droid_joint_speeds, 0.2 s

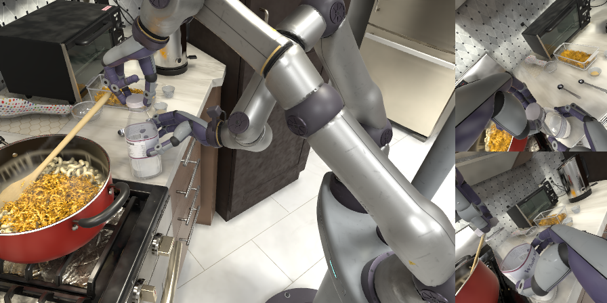R joints -31 36 114 61 -65 31, 592 -104 89, 88 33 -35, 35 -94 1, 62, tips 17 9 137, 26 87 138, 6 87 138, -15 85 134. L joints -42 61 21 -27 79 17, 606 -97 208, -4 2 -100, -94 34 5, 33, tips 16 -27 137, 25 -77 138, 5 -76 139, -11 -27 71. Camera 432 522 579, -3 -77 -64, -100 0 6

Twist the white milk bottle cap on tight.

[0.00, 0.00, 0.00, 0.00, 0.00, 0.00, 0.55, 0.000, 0.000, 0.000, 0.005, 0.004, -0.003, 0.000, 0.000, 0.000, 0.000, 0.000, 0.000, 0.00, -0.06, 0.13, -0.01, -0.06, 0.03, 0.83, 0.000, 0.000, 0.000, 0.000, 0.000, 0.000, 0.000, 0.000, 0.000, 0.000, 0.000, 0.000]
